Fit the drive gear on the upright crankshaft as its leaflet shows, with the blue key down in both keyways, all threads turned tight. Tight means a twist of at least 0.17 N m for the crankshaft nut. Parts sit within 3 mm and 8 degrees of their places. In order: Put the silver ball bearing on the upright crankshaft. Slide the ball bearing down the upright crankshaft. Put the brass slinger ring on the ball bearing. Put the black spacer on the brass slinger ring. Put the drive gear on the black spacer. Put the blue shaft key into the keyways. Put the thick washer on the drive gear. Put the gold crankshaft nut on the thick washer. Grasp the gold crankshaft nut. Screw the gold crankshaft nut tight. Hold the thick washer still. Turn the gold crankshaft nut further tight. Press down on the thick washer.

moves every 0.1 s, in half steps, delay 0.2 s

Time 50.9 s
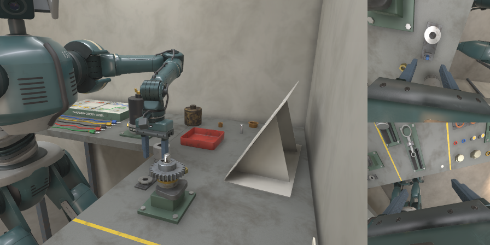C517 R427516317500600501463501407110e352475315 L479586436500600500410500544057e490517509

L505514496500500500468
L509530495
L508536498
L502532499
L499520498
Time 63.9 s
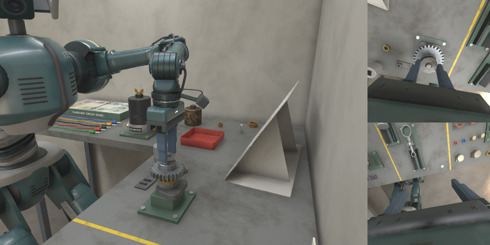C517 R427516317500600501463501407110e352475315 L491566395500600500463500407040e493505470

hold
hold
hold
L500506500501500502512
L500504500
hold
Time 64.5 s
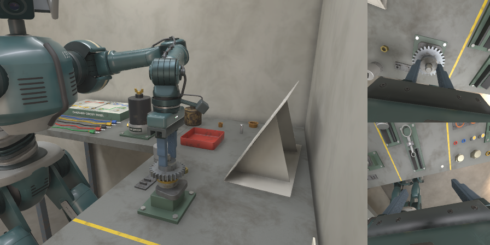C517 R427516317500600501463501407110e352475315 L491568395500600500463500407040e493506470

hold
hold
hold
L501484502
L501458504
L504436522499498498500e496462524
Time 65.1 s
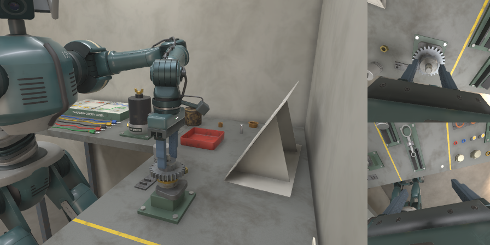C517 R427516317500600501463501407110e352475315 L491569395499600500463500407052e493507470

L511426551499494498500
L516432579500492500500
L521448594501492502500
L523474600502492501500
L521500602502490499500e488504597
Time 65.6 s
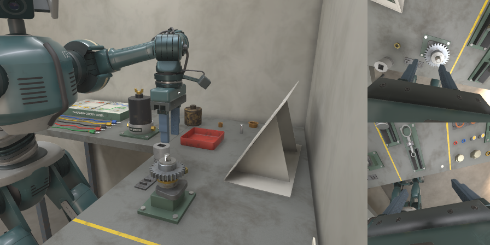C517 R427516317500600501463501407110e352475315 L493554405500600499466499406052e492499480

L518536593500490500500e486516589
L514570571500490500500
L510594549502492501500
L507604538502492501500
L506606536500492500500
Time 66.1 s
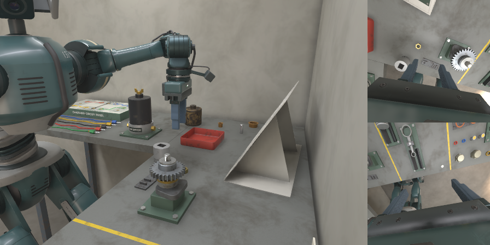C517 R427516317500600501463501407110e352475315 L498558429500600499474499403052e490502504

L506606536500492500500
L504594530500492500500e495534520
L505576524500494500500
L503548516499496498500
L502524508
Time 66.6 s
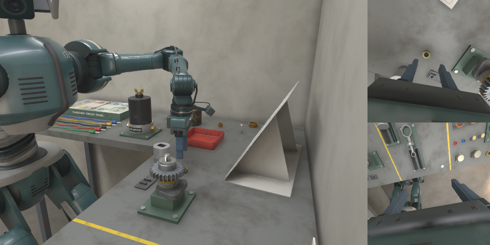C517 R427516317500600501463501407110e352475315 L500585438499600500481500402052e489514510

hold
hold
hold
L503514497500496500489
L507532496500494500500
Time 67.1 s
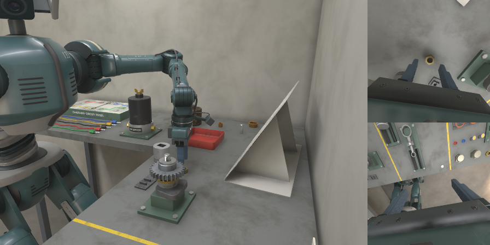C517 R427516317500600501463501407110e352475315 L500592440500600500483500401052e489517512

L505540496
L502534499500498500500
L500520500
hold
hold
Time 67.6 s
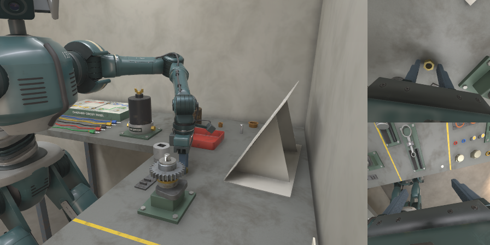C517 R427516317500600501463501407110e352475315 L501598439500600500486500401041e489520510

hold
L500500500500500500460
hold
hold
hold
hold
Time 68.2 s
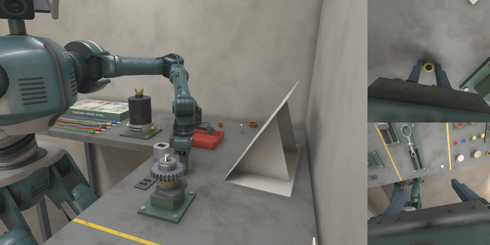C517 R427516317500600501463501407110e352475315 L501599439500600500486500401029e489521510

hold
L499486498500498500500
L499460496500496500500
L499434488500488500500e499468502
L496418478500476500500e503458489
L493410469500468500500
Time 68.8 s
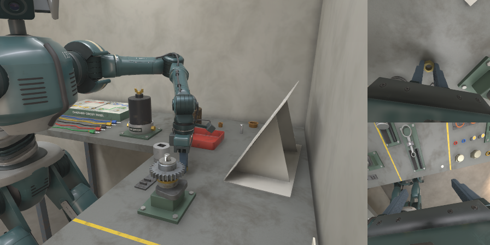C517 R427516317500600501463501407110e352475315 L501596439500600500487500401023e489519510

L491408463500464500500
L491412463501464502500
L493414462501464502500
L492426457502464499500
L488442445502462499500
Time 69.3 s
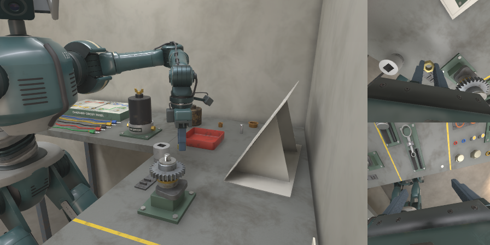C517 R427516317500600501463501407110e352475315 L499573431500600500515500401023e490509506

L484462430500464500500e509470431
L481482418500464500500
L478496410500464500500
L477502407500464500500
L479502414498466499500
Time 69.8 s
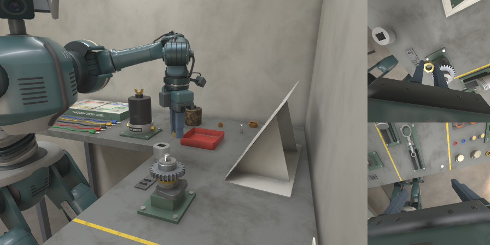C517 R427516317500600501463501407110e352475315 L496559415500600500546500411023e492501490

L481502428498472499500
L489502453499482498500
L496502478500492500500
L501502496e498496494
Le499494502
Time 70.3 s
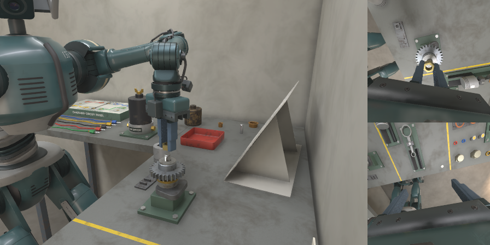C517 R427516317500600501463501407110e352475315 L491560395500600500568500427023e492501471

hold
hold
hold
L499510502
L499520502
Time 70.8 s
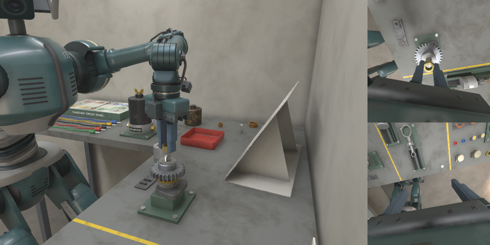C517 R427516317500600501463501407110e352475315 L491560395500600500569500427023e492500470

L498522501
L500516500
L498516501
L500516500
L500510500
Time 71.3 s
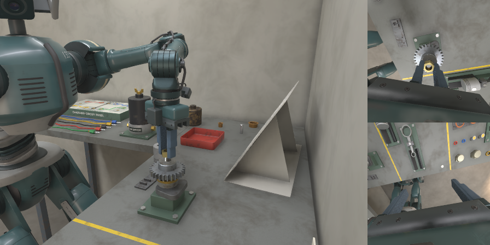C517 R427516317500600501463501407110e352475315 L491564395500600500569500427023e492502470

hold
hold
L500504500500544500500
L500504500501590502500
L500504500501612502500e502510499
L500504500500612500500
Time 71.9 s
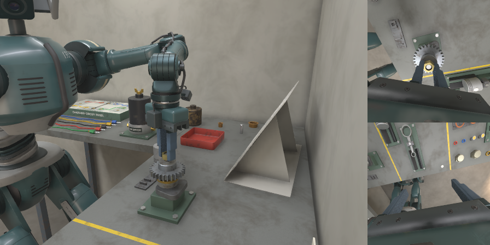C517 R427516317500600501463501407110e352475315 L491566395501600500561499421023e493504470

L500504500500614500500
L500504500499614502500e502512499
L500504500499614502500
L500504500500614500500
L500504500500614500500
